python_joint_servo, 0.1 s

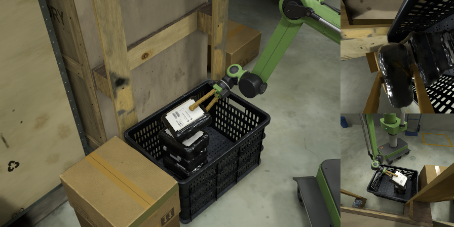R joints -42 77 160 65 82 3, 460 696 410, -50 76 -41, 23 -34 -91, 76. Torso joints 20. Camera -846 769 1614, 74 2 -68, -2 -100 -6
arm.servo_j([-0.740, 1.349, 2.792, 1.131, 1.424, 0.054])
arm.gripper.move(0.076)
torso.move(0.020)

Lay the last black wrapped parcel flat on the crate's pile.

arm.servo_j([-0.739, 1.374, 2.795, 1.136, 1.428, 0.052])
arm.gripper.move(0.073)
